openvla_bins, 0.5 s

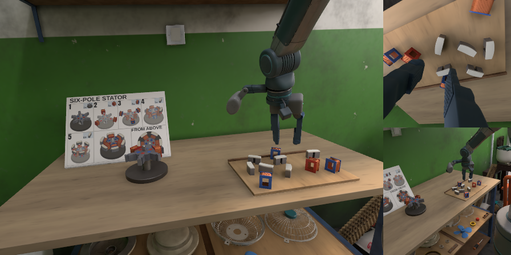R 279 36 641, 22 84 49, -88 -5 47, 39. Base. Camera 344, -5 -96 -27

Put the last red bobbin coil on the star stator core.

171 136 125 142 190 146 111 128 128 128
